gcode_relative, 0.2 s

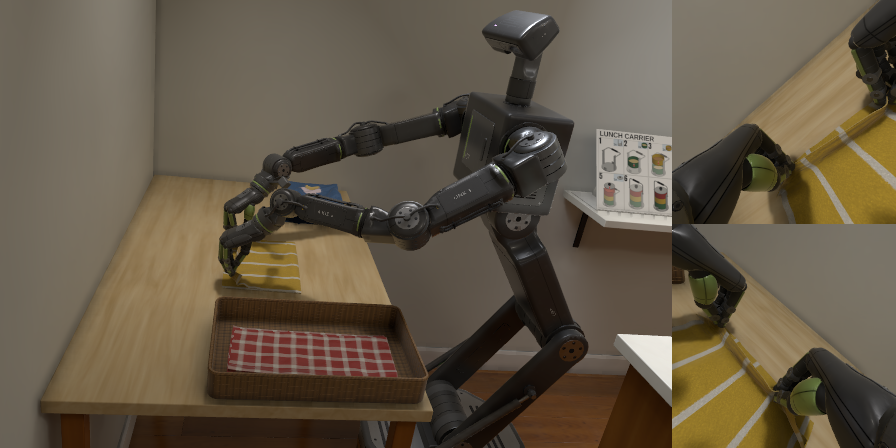R 679 -89 42, -1 16 -99, 94 34 5, 0, tips 16 42 125, 22 52 126, 6 49 126, -12 47 121, -28 49 109. L 684 86 39, 5 0 -100, -100 6 -5, 0, tips 14 -47 123, 22 -49 125, 2 -47 125, -13 -47 122, -27 -49 110. Base. Camera 669 1410 722, -15 -91 -38, -98 11 13

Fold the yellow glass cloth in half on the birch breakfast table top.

T1 G91 G1 X5.0 Y-0.5 Z1.0
T2 G91 G1 X1.0 Y1.5 Z0.9
